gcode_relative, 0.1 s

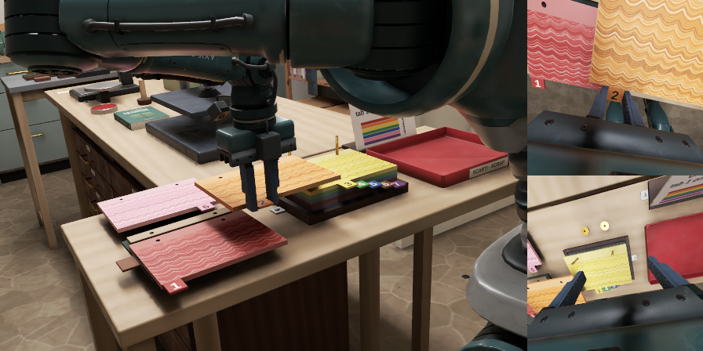R 505 -186 207, 1 -1 -100, -15 -99 0, 110. L 347 155 103, 0 -1 -100, -15 -99 1, 26. Base. Camera -252 615 423, 74 -58 -35, -64 -77 -8

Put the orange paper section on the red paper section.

T2 G91 G1 X-3.3 Y23.7 Z-4.5 A0.0 B0.0 C0.0 S0.3
